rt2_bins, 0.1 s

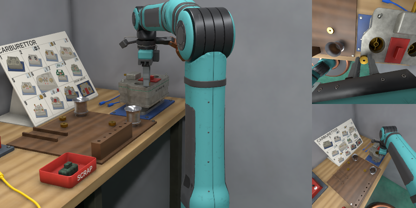R 608 -179 125, 1 0 -100, 78 -62 0, 22. Camera -736 673 539, 80 -53 -30, -55 -83 0

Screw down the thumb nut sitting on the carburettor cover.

0 128 128 128 128 128 87 255
